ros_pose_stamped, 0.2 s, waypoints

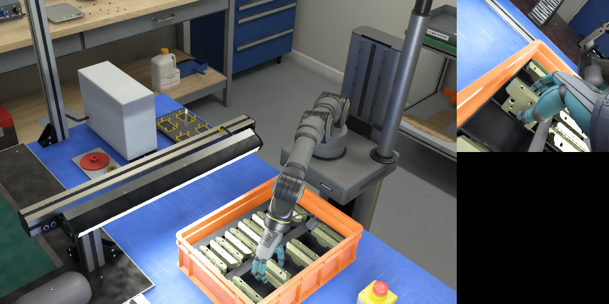R 631 301 84, -17 14 -98, 99 2 -17, 46, tips 13 10 105, 17 69 106, 3 67 106. Base. Camera 1278 831 1051, -54 -59 -59, -75 66 3
pose: {position: {x: 0.6306, y: 0.3009, z: 0.0842}, orientation: {x: -0.701, y: -0.705, z: 0.012, w: 0.109}}
gripper: {position: 0.0456}
thumb: {thumb_x: 0.0132, thumb_y: 0.0098, thumb_z: 0.1048}
index: {index_x: 0.0174, index_y: 0.0690, index_z: 0.1058}
middle: {middle_x: 0.0031, middle_y: 0.0671, middle_z: 0.1063}
base: {forward: 0.0000, left: 0.0000, turn_left: 0.000}

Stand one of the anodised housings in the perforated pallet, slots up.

pose: {position: {x: 0.6302, y: 0.3010, z: 0.0841}, orientation: {x: -0.701, y: -0.705, z: 0.012, w: 0.109}}
gripper: {position: 0.0289}
thumb: {thumb_x: 0.0147, thumb_y: 0.0368, thumb_z: 0.0988}
index: {index_x: 0.0174, index_y: 0.0537, index_z: 0.1032}
middle: {middle_x: 0.0036, middle_y: 0.0599, middle_z: 0.1037}
base: {forward: 0.0000, left: 0.0003, turn_left: 0.000}
